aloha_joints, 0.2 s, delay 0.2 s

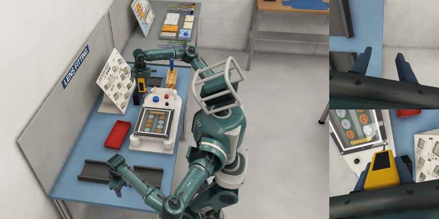R joints 124 32 -110 72 -63 98 -61, 528 -217 290, 0 -1 -100, 99 14 0, 42. L joints 125 78 -115 105 99 -97 23, 399 416 175, 1 -1 -100, 5 100 -1, 50. Torso joints 377. Base. Camera -33 1051 1364, 23 -70 -68, -95 -30 -2
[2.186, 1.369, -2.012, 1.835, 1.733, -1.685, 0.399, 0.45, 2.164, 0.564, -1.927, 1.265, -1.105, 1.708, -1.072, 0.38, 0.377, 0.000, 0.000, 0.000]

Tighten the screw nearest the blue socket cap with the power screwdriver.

[2.186, 1.370, -2.012, 1.836, 1.733, -1.685, 0.399, 0.45, 2.160, 0.562, -1.928, 1.262, -1.110, 1.702, -1.075, 0.29, 0.377, 0.000, 0.000, 0.000]
